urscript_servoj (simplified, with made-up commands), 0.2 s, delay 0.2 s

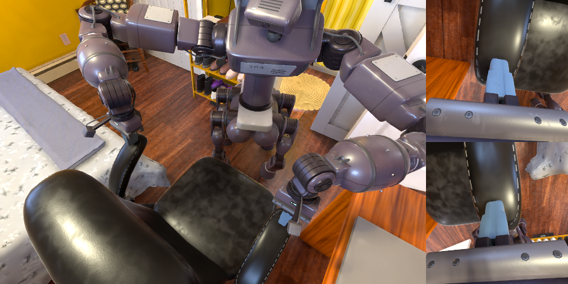R joints -2 106 41 118 -87 78 -112, 626 -419 863, 8 -4 -100, -48 -88 0, 0. L joints 112 57 -66 102 -110 80 -137, 784 74 808, 25 -13 -96, -46 -89 0, 0. Torso joints 46. Camera 1018 -78 1377, -63 -12 -77, -16 99 -1
right: servoj([-0.0304, 1.8478, 0.7231, 2.0671, -1.5195, 1.3612, -1.9598])
right: rq_move(255)
left: servoj([1.9559, 1.0000, -1.1451, 1.7732, -1.9117, 1.3896, -2.3953])
left: rq_move(255)
set_torso([0.046])

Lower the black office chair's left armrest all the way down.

right: servoj([-0.0602, 1.8008, 0.6876, 2.1961, -1.6090, 1.3197, -1.8565])
left: servoj([1.9764, 1.0060, -1.1629, 1.7742, -1.9004, 1.3816, -2.3904])
left: rq_move(253)
set_torso([0.044])
